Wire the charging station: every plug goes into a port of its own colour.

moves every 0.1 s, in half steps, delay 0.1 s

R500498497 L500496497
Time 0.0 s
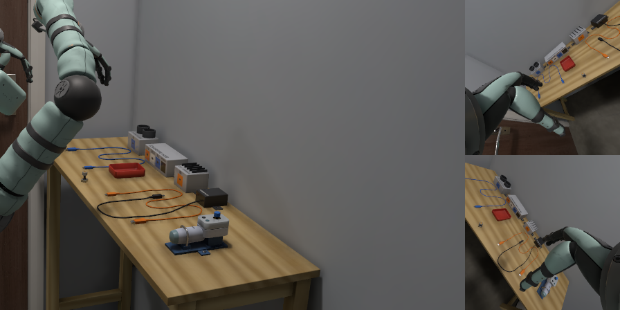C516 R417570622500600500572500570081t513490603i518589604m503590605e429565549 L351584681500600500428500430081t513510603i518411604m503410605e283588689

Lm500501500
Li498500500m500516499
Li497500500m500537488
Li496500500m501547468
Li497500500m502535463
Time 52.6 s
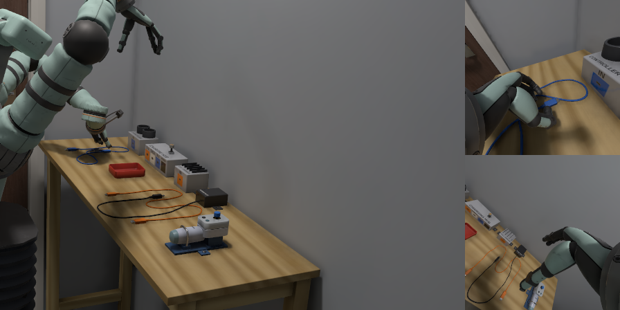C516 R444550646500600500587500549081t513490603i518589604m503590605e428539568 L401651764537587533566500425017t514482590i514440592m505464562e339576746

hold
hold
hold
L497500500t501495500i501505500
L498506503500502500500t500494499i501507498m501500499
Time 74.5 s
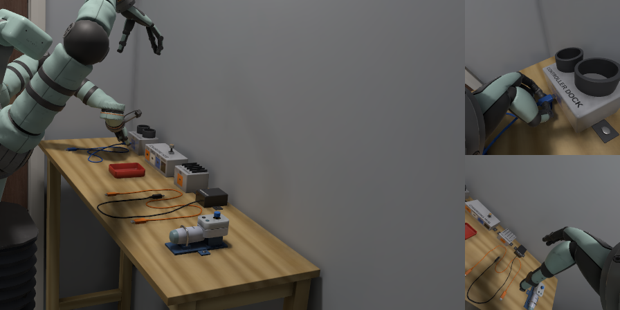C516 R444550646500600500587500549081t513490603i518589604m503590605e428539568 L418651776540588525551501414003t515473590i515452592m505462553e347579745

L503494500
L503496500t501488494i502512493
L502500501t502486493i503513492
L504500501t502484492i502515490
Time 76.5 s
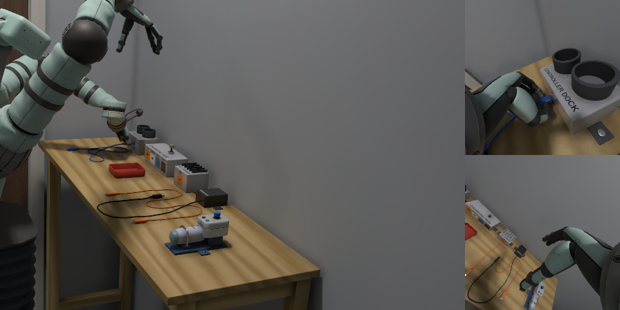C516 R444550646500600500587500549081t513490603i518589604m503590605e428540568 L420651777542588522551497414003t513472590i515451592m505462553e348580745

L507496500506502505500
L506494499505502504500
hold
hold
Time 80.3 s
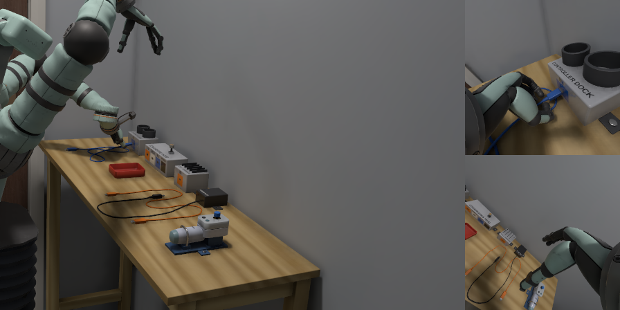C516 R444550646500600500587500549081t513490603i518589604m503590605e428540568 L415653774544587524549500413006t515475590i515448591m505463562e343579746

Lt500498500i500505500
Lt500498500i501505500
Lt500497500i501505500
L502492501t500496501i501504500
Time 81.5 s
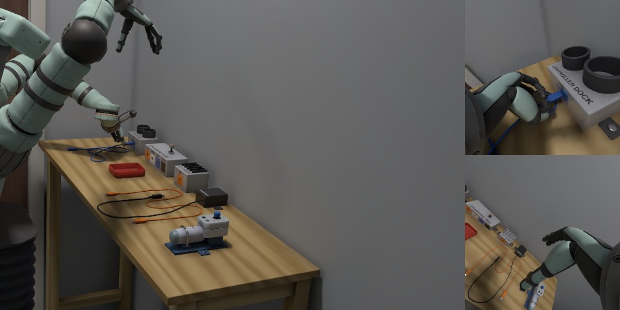C516 R443550646500600500587500549081t513490603i518589604m503590605e428540568 L416651775543587525550499414000t515471590i520456591m505463559e344579746

Lm500500497
hold
Lm500500498
Li499506498m500500498
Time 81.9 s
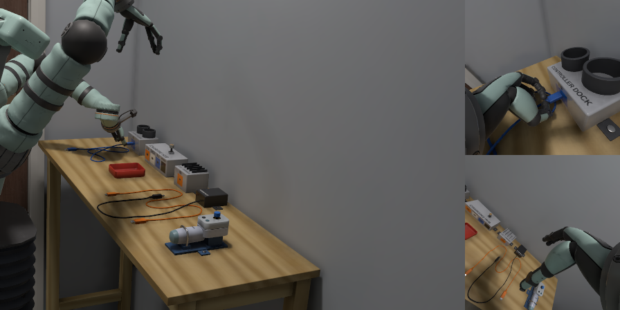C516 R444550646500600500587500549081t513490603i518589604m503590605e428540568 L416651775544586525550499413000t514471590i519457590m505463556e344579746

L507498497t501496498i498502500m500500501
L498496496t500503500i497492502m500500504
L494496495t500510501i497484502m500500505
L491494496t500512502i497483501m500500505
L489488495t500508501i498490500m500500504
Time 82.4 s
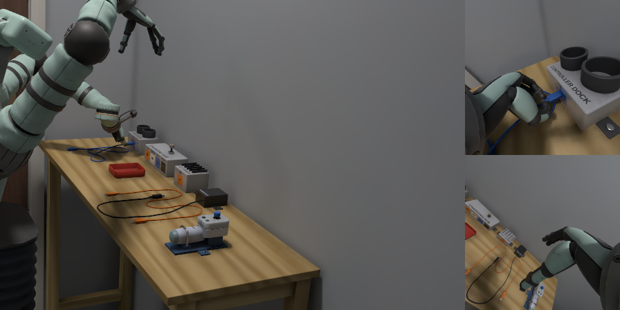C516 R445551647500600500587500549081t513490603i518589604m503590605e428540568 L416651775544587524549500413005t514474590i516450592m505463558e343579746

L487484493t500503499
L486474492498498499500
L480464490497496498500
L469454488491488491500
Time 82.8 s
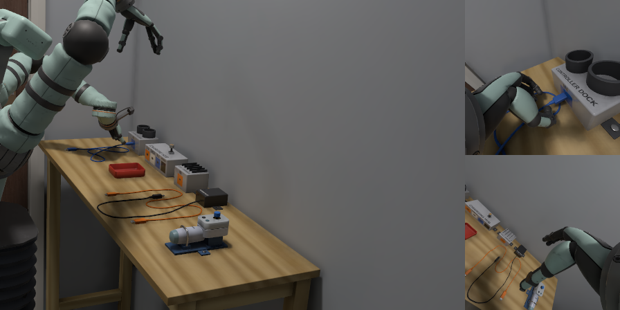C516 R444550646500600500587500549081t513490603i518589604m503590605e428539568 L414649774544586524549499413017t514481591i514440592m505463562e340577746

L461452486484478481500
L453456486475464472500
L449464488467450467500
L453476490461442465500
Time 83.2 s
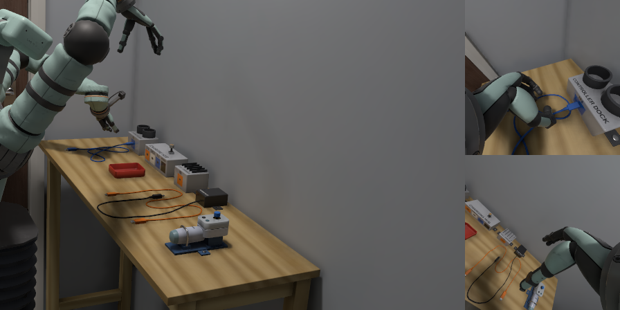C516 R444550646500600500587500549081t513490603i518589604m503590605e428539568 L405639771552583522562481424017t514481590i514440592m505463562e327576746

L456486493460436466500
L459492492459432471500
L463496490460430476500
L465498490461428482500e490498497
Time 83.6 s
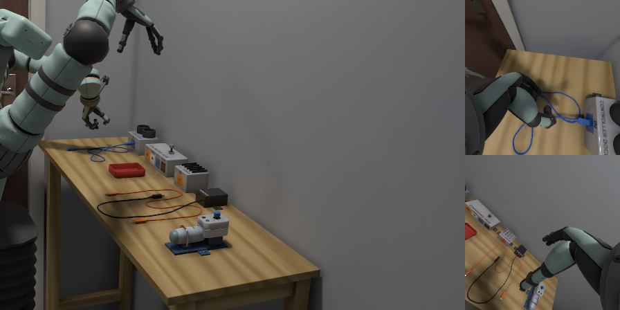C516 R444550646500600500587500549081t513490603i518589604m503590605e428540568 L397635770561576525578449463017t514481590i514440592m505463562e316578746

L469500492461426486500
L473500490461424492500
L474502491464424499500
L476504495465426504500
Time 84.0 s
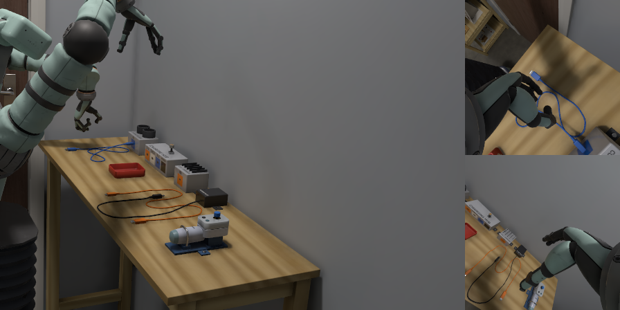C516 R444550646500600500587500549081t513490603i518589604m503590605e428539568 L388636769551578536571438534017t514481590i514440592m505463562e314578746

L479506495464426509500
L479506495465426514500
L481506496466428520500
L481508496467428525500
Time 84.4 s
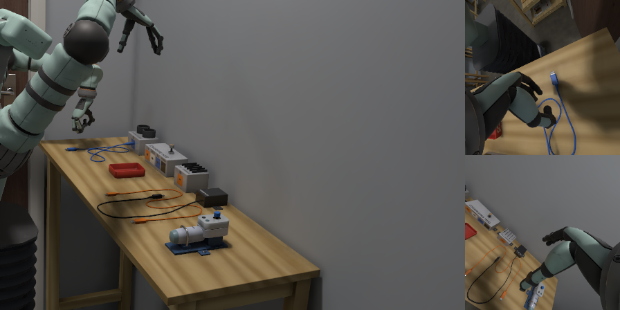C516 R444550646500600500587500549081t513490603i518589604m503590605e428539568 L383638768524591535539458582017t514481590i514440592m505463562e316580747

L482510497466430530500e541508508
L483514500466432537500e550510506
L483518500468436541500e556516508
L484522501471444541500
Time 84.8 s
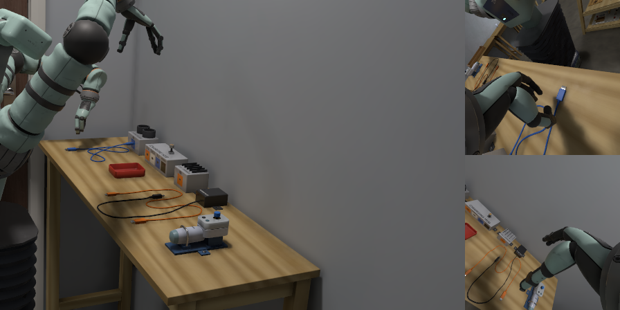C516 R444550646500600500587500549081t513490603i518589604m503590605e428540568 L378642767486598512493487599017t514481590i514440592m505463562e324582748

L486526499473450537500
L487530498481462530500
L490528497486476522500
L495518496493488513500
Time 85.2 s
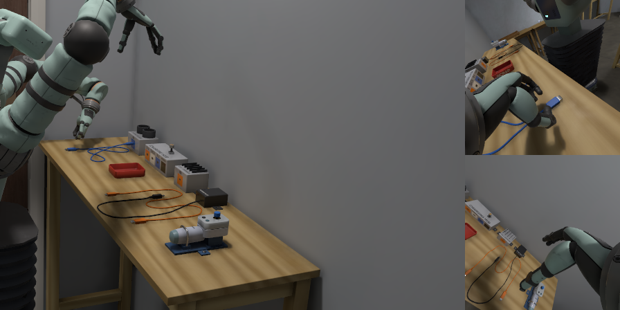C516 R444550647500600500587500549081t513490603i518589604m503590605e428539568 L374648767460590482458500591017t514481590i514440592m505463562e333588750

L497510498499496504500
L498504496
L500500497500500500500
L500498497
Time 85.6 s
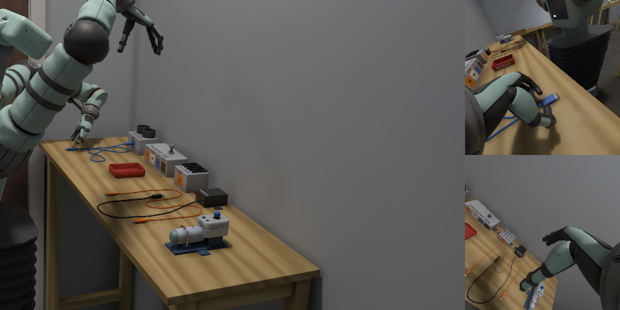C516 R444550646500600500587500549081t513490603i518589604m503590605e428539568 L373651767456587477453500588017t514481590i514440592m505463562e336590750

hold
hold
hold
L497504490500498500500
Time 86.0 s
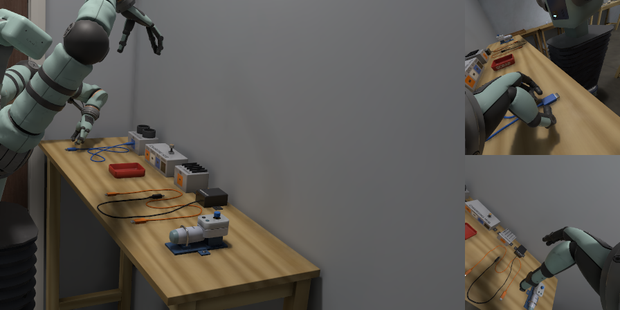C516 R444550646500600500587500549081t513490603i518589604m503590605e428539568 L373652767456586476453500588017t514481590i514440592m505463562e336590750

L496512482500496500500
L495518479501494498500
L496522482
L498518489500498500500
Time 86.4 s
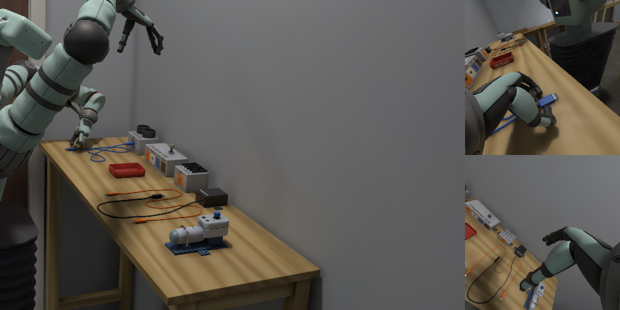C516 R444550646500600500587500549081t513490603i518589604m503590605e428539568 L372656764457587475450500587017t514481590i514440592m505463562e333591751

L499510494
L500502497
hold
hold
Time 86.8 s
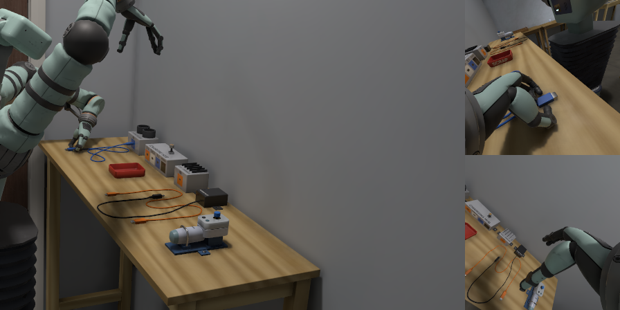C516 R444550646500600500587500549081t513490603i518589604m503590605e428539568 L372658763457587475450500586017t515482590i514441591m505463562e333592751

Lt500497501i500502501
Lt500495501i500504501
Lt500495500
Li500505500
Lt499497500i500505500
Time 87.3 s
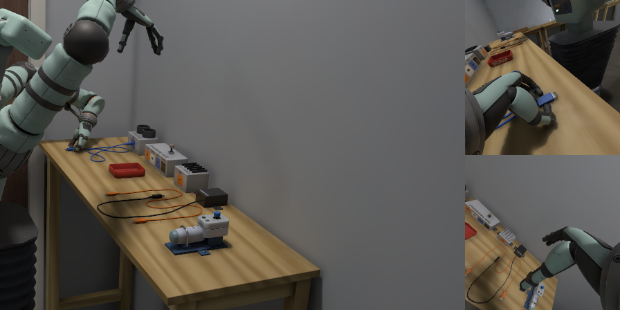C516 R444550646500600500587500549081t513490603i518589604m503590605e428539568 L373658763457587475450500586012t515478590i515444591m505463562e333592751

hold
Lt499498500i500504500
Lt499497500i500504500
Lt499499500i500500501
Lt500497499i501503499m500500499
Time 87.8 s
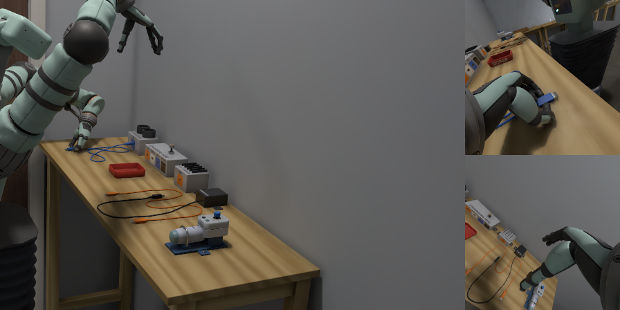C516 R444550646500600500587500549081t513490603i518589604m503590605e428539568 L373658763457587475450500586008t515476590i515448591m505463562e333592751

Lt500492497i502507496m500500497
Lt500489495i502511494
Lm500500497
Lt500488495i501512494m500500497
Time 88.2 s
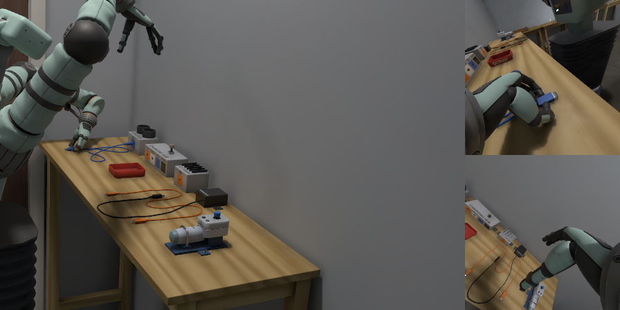C516 R444550646500600500587500549081t513490603i518589604m503590605e428539568 L372658763457587475450500586006t516475590i516449591m505463560e333592751

hold
Lm500500497
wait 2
L500496497m500500498
L500490497
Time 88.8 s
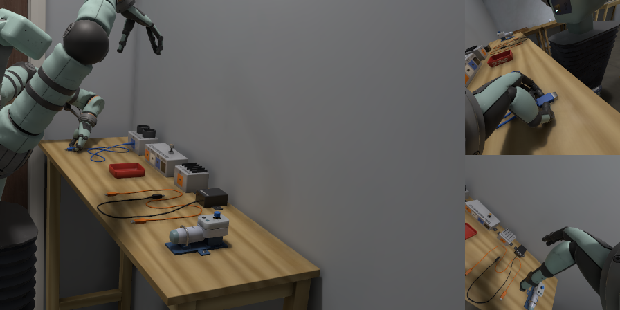C516 R444550646500600500587500549081t513490603i518589604m503590605e428539568 L372658763457587475450500586006t515475590i515450591m505463555e333592751

L501476496502504497500
L505462494506510492500t500492497i501508496m500499498
L514454491513520482500t500495498i501505497
L523452485520532472500
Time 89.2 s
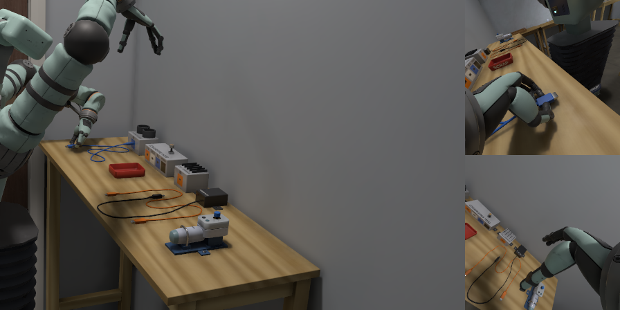C516 R444550647500600500587500549081t513490603i518589604m503590605e428539568 L373654763459588478453500588006t515475590i515450592m505463554e331589750

L533456482527548463500
L540462479532560456500i501506497
L541468478533566457500
L540474479535570461500t500493497i501507496
